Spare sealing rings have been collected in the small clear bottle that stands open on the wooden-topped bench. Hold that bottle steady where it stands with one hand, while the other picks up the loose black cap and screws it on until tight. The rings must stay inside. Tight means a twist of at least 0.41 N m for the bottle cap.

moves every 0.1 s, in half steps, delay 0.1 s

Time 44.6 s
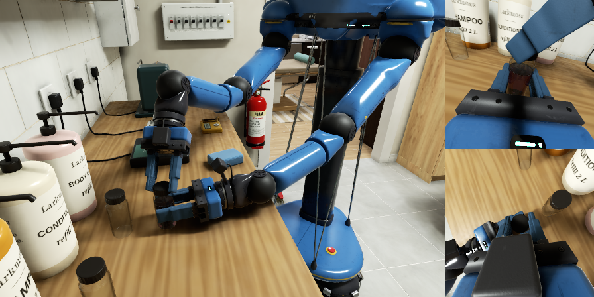C527 R465583366486577437402500521037e510562470 L461596367403507475475500597042e578578432

R496498501500552500500
R495498503500552500500
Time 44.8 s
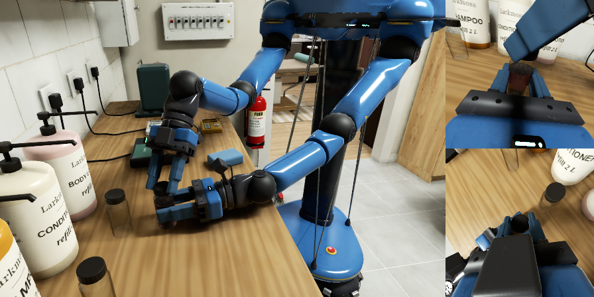C527 R465583366477577440407500536037e512563469 L461596367403507475475500597042e578578432

R497498503500552500500
R497498503500550500500
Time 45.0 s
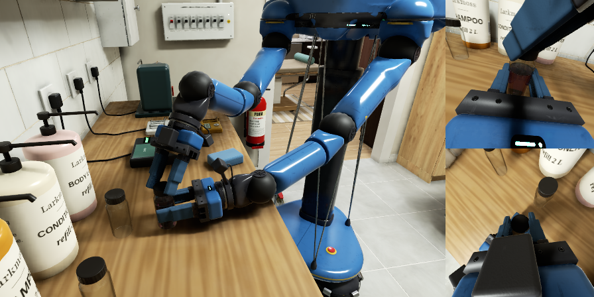C527 R464583366465577446416500554037e516562467 L461596367403507475475500597042e578577432

R497498503500542500500
R499498504500530500514
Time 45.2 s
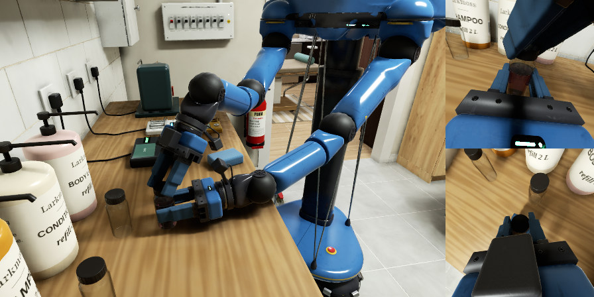C527 R464583366454577456431500572037e519557464 L461596367403507475475500597042e578577432

R500498502500514500500
hold
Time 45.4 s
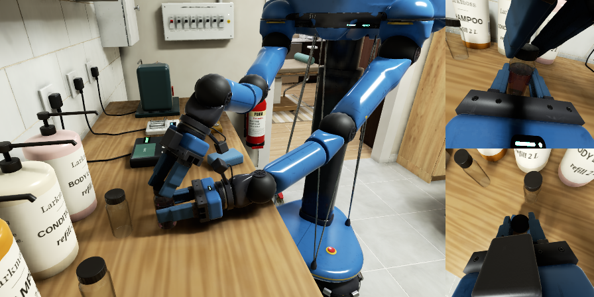C527 R464583367450577460438500578037e520555463 L461596367403507475475500597042e578577432

hold
hold
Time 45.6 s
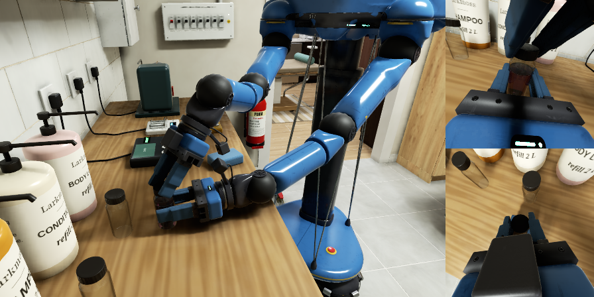C527 R464583367450577460438500578044e520555463 L461596367403507475475500597042e578577432

R502500500500500500500
R502500500500498500500
